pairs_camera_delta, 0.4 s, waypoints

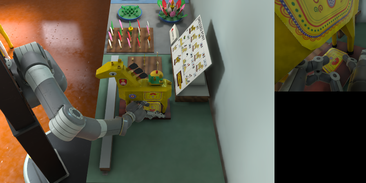R 52 61 1505, 50 -40 77, 69 72 -7, 47, tips 0 15 157, 30 126 156, 0 85 176, -30 -25 119. Base. Camera 1266, -1 -63 -78

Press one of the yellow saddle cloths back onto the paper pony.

position x=-1 y=-4 z=+4 rotation rx=+2.0 ry=-0.7 rz=-0.7 grip=-15 thumb thumb_x=+0 thumb_y=+0 thumb_z=+0 index index_x=+0 index_y=+2 index_z=-3 middle middle_x=+0 middle_y=-12 middle_z=+5 ring ring_x=+0 ring_y=+0 ring_z=-1 | base forward=+0 left=+0 turn_left=+0.0
